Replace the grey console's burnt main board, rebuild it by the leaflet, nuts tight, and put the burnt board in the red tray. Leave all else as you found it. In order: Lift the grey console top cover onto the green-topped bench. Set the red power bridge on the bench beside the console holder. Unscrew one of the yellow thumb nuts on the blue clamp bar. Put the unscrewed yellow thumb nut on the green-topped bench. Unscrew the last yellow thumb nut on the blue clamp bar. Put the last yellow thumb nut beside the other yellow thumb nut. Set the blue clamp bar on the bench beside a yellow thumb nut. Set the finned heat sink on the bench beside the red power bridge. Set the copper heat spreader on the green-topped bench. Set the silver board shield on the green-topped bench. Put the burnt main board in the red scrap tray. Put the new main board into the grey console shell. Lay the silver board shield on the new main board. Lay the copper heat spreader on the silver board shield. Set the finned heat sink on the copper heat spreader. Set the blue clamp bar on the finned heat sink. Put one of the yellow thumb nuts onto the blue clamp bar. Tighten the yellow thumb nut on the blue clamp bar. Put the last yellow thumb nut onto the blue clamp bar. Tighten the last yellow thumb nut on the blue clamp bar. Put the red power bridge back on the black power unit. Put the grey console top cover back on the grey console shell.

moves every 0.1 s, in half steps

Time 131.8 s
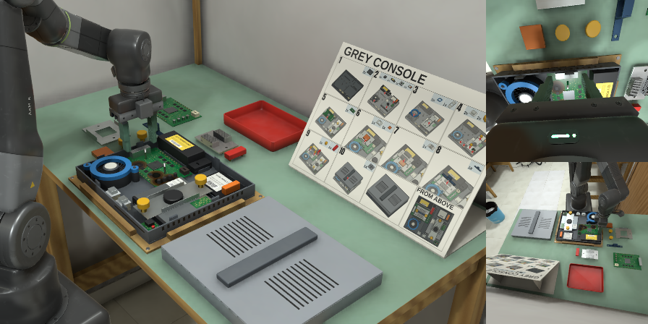C531 R441676560500600500578500563057e404561495

R500530498
R500522498
R500512498
R500506498
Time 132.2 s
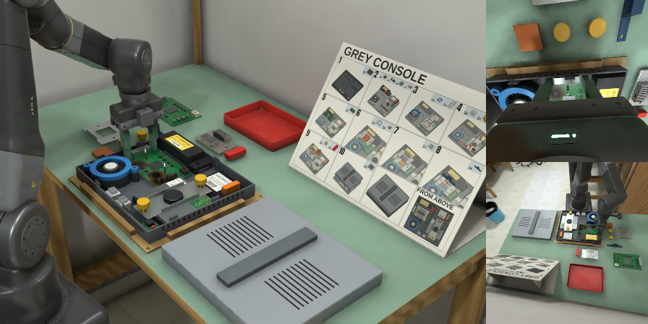C531 R441681559500600500578500563057e405562498

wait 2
R500498500500500500460
R500498500500500500460
R500500498500500500460
R500500498500500500460
